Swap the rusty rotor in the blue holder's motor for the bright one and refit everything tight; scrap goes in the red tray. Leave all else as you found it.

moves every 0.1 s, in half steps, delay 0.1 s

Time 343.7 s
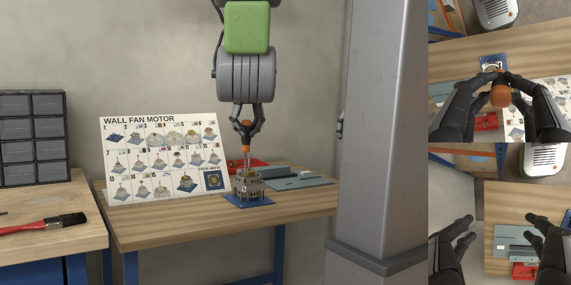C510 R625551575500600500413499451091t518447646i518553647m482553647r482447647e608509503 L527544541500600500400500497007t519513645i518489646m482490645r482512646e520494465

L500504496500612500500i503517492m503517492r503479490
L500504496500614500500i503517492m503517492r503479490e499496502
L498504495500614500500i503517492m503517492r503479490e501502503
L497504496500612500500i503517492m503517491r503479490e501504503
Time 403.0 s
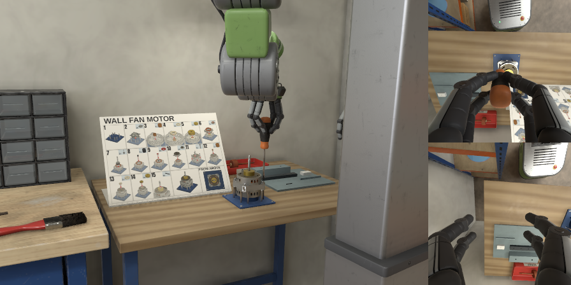C510 R625552575500600500413499451091t518447646i518553647m482553647r482447647e608510503 L543543547500600500419500442007t519512645i518489646m482490645r482512646e528504475

L498500499500404500500i505517492m505517492r505480491e500494500
L499502497502422501500i505517492m505517492r505480491
L498508495502456501500i505517492m505517492r505480491
L500512496500492500500i505517492m505517492r505480491
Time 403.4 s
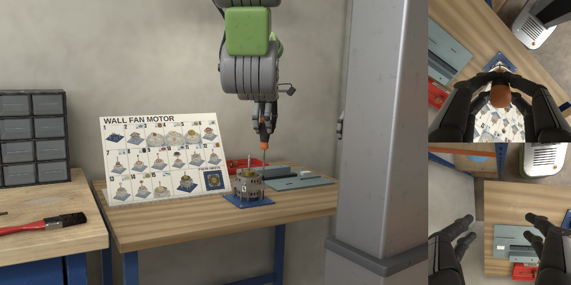C510 R625552575500600500413499451091t518447646i518553647m482553647r482447647e607509503 L543544548500600500470500405007t519512645i518489646m482490645r482512646e528504475

L499508497500532500500i505517492m505517492r505480491
L500504496500556500500i505517492m505517492r505480491
L498504495500542500500t498490496i505517492m505517492r505480491
Li505517492m505517492r505480491
